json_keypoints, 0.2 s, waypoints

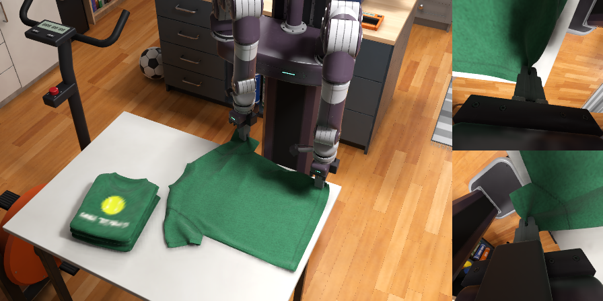R 274 -25 857, -4 0 -100, 94 -34 -3, 3. L 359 278 850, -9 0 -100, -100 -3 9, 3. Base. Camera 1405 513 1984, -64 -34 -69, -46 89 -1
{"right": {"points": [278.5, -24.9, 977.3, 263.1, -20.9, 857.8, 285.1, -28.8, 857.0]}, "left": {"points": [369.2, 278.4, 969.7, 347.3, 277.8, 851.2, 370.3, 278.5, 849.2]}, "base": [0.0, 0.0, 0.000]}

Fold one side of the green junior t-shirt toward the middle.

{"right": {"points": [293.3, -26.4, 1012.4, 282.4, -23.9, 892.5, 301.6, -29.7, 892.3]}, "left": {"points": [377.5, 278.3, 985.8, 357.8, 278.2, 867.0, 377.7, 278.5, 865.4]}, "base": [0.0, -0.1, 0.000]}
